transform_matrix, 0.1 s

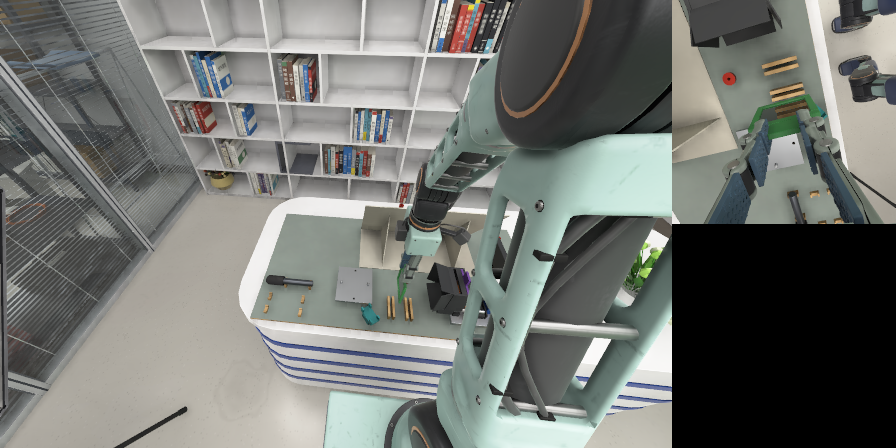R 394 3 233, 2 0 -100, -100 0 -2, 31. Base. Camera 0 144 787, 69 7 -72, 11 -99 0
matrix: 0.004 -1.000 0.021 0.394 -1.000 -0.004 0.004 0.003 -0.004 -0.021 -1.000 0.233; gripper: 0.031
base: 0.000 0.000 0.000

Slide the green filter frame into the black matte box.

matrix: 0.004 -1.000 0.031 0.398 -1.000 -0.004 -0.004 -0.019 0.004 -0.031 -1.000 0.277; gripper: 0.019
